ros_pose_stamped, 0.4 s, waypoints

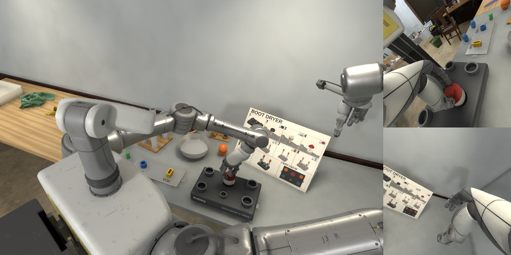R 721 -293 519, 0 0 -100, 100 -8 0, 69, tips 12 8 134, 26 93 135, 7 94 135, -11 43 71. L 623 38 132, 0 0 -100, 94 -34 0, 34, tips 14 -25 134, 26 -76 135, 7 -76 135, -11 -43 71. Base. Camera -64 -377 993, 58 55 -60, 69 -73 -1
right_pose: {position: {x: 0.7209, y: -0.2928, z: 0.5187}, orientation: {x: 0.735, y: 0.678, z: 0.001, w: 0.002}}
right_gripper: {position: 0.0695}
right_thumb: {thumb_x: 0.0116, thumb_y: 0.0078, thumb_z: 0.1340}
right_index: {index_x: 0.0261, index_y: 0.0934, index_z: 0.1353}
right_middle: {middle_x: 0.0067, middle_y: 0.0936, middle_z: 0.1353}
right_ring: {ring_x: -0.0108, ring_y: 0.0435, ring_z: 0.0714}
left_pose: {position: {x: 0.6230, y: 0.0379, z: 0.1318}, orientation: {x: -0.818, y: -0.575, z: 0.000, w: 0.002}}
left_gripper: {position: 0.0341}
left_thumb: {thumb_x: 0.0144, thumb_y: -0.0255, thumb_z: 0.1341}
left_index: {index_x: 0.0257, index_y: -0.0758, index_z: 0.1351}
left_middle: {middle_x: 0.0068, middle_y: -0.0757, middle_z: 0.1350}
left_ring: {ring_x: -0.0107, ring_y: -0.0432, ring_z: 0.0711}
base: {forward: 0.0000, left: 0.0000, turn_left: 0.000}

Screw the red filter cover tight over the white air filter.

right_pose: {position: {x: 0.7208, y: -0.2921, z: 0.5188}, orientation: {x: 0.735, y: 0.678, z: 0.000, w: 0.002}}
right_gripper: {position: 0.0696}
right_thumb: {thumb_x: 0.0119, thumb_y: 0.0078, thumb_z: 0.1340}
right_index: {index_x: 0.0260, index_y: 0.0935, index_z: 0.1354}
right_middle: {middle_x: 0.0066, middle_y: 0.0933, middle_z: 0.1353}
right_ring: {ring_x: -0.0108, ring_y: 0.0433, ring_z: 0.0712}
left_pose: {position: {x: 0.6225, y: 0.0398, z: 0.1319}, orientation: {x: -0.485, y: -0.875, z: 0.002, w: 0.001}}
left_gripper: {position: 0.0342}
left_thumb: {thumb_x: 0.0140, thumb_y: -0.0256, thumb_z: 0.1340}
left_index: {index_x: 0.0262, index_y: -0.0764, index_z: 0.1351}
left_middle: {middle_x: 0.0063, middle_y: -0.0764, middle_z: 0.1350}
left_ring: {ring_x: -0.0107, ring_y: -0.0432, ring_z: 0.0712}
